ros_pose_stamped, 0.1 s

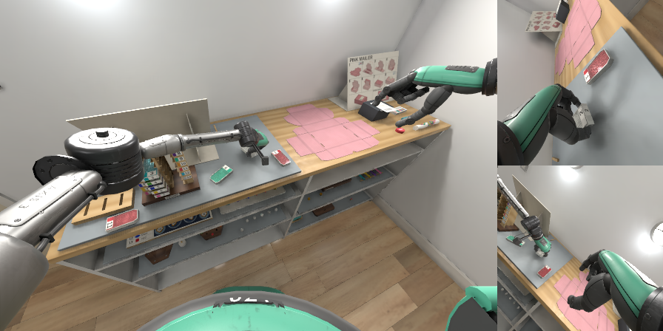R 470 -344 339, 28 23 -93, 72 59 36, 38, tips 15 10 124, 15 83 125, 6 44 74, -10 40 66, -22 39 59. L 636 -25 55, 33 27 -90, -63 77 0, 27, tips 15 -17 124, 15 -75 126, 6 -44 68, -10 -40 61, -21 -40 55. Base. Head 0 45. Camera 98 0 547, 68 0 -73, 0 -100 0
right_pose: {position: {x: 0.4698, y: -0.3443, z: 0.3392}, orientation: {x: 0.419, y: 0.890, z: 0.164, w: 0.078}}
right_gripper: {position: 0.0379}
right_thumb: {thumb_x: 0.0147, thumb_y: 0.0105, thumb_z: 0.1242}
right_index: {index_x: 0.0146, index_y: 0.0831, index_z: 0.1253}
right_middle: {middle_x: 0.0065, middle_y: 0.0437, middle_z: 0.0737}
right_ring: {ring_x: -0.0098, ring_y: 0.0399, ring_z: 0.0658}
right_little: {little_x: -0.0215, little_y: 0.0386, little_z: 0.0594}
left_pose: {position: {x: 0.6359, y: -0.0246, z: 0.0554}, orientation: {x: -0.328, y: 0.919, z: 0.072, w: 0.207}}
left_gripper: {position: 0.0268}
left_thumb: {thumb_x: 0.0148, thumb_y: -0.0174, thumb_z: 0.1244}
left_index: {index_x: 0.0153, index_y: -0.0746, index_z: 0.1255}
left_middle: {middle_x: 0.0063, middle_y: -0.0438, middle_z: 0.0684}
left_ring: {ring_x: -0.0096, ring_y: -0.0398, ring_z: 0.0611}
left_little: {little_x: -0.0212, little_y: -0.0396, little_z: 0.0550}
base: {forward: 0.0000, left: 0.0000, turn_left: 0.000}
head: {pan: 0.001, tilt: 0.785}

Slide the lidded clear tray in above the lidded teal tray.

right_pose: {position: {x: 0.4698, y: -0.3442, z: 0.3390}, orientation: {x: 0.419, y: 0.890, z: 0.164, w: 0.078}}
right_gripper: {position: 0.0384}
right_thumb: {thumb_x: 0.0152, thumb_y: 0.0104, thumb_z: 0.1243}
right_index: {index_x: 0.0146, index_y: 0.0833, index_z: 0.1253}
right_middle: {middle_x: 0.0065, middle_y: 0.0435, middle_z: 0.0736}
right_ring: {ring_x: -0.0098, ring_y: 0.0407, ring_z: 0.0653}
right_little: {little_x: -0.0214, little_y: 0.0391, little_z: 0.0593}
left_pose: {position: {x: 0.6361, y: -0.0247, z: 0.0587}, orientation: {x: -0.328, y: 0.919, z: 0.072, w: 0.206}}
left_gripper: {position: 0.0118}
left_thumb: {thumb_x: 0.0161, thumb_y: -0.0387, thumb_z: 0.1203}
left_index: {index_x: 0.0175, index_y: -0.0543, index_z: 0.1212}
left_middle: {middle_x: 0.0063, middle_y: -0.0438, middle_z: 0.0663}
left_ring: {ring_x: -0.0096, ring_y: -0.0398, ring_z: 0.0588}
left_little: {little_x: -0.0205, little_y: -0.0400, little_z: 0.0537}
base: {forward: 0.0000, left: -0.0001, turn_left: 0.000}
